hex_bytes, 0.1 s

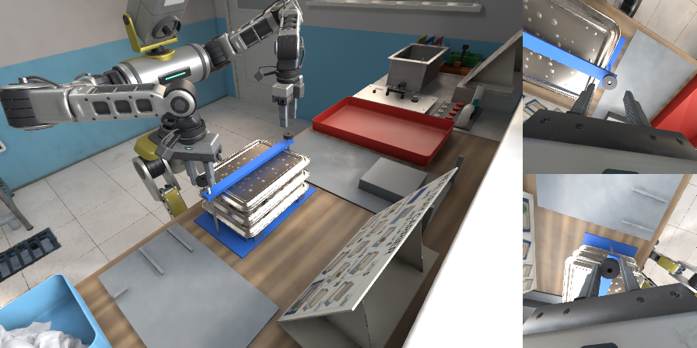R -171 419 534, 1 100 0, -97 1 23, 33. L 56 402 796, 0 100 0, 49 0 87, 52. Base. Camera 1448, -4 61 79, 100 7 0

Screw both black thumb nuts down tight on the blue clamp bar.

7E68038197F38057F2CA98007FF82080080080087E800800800
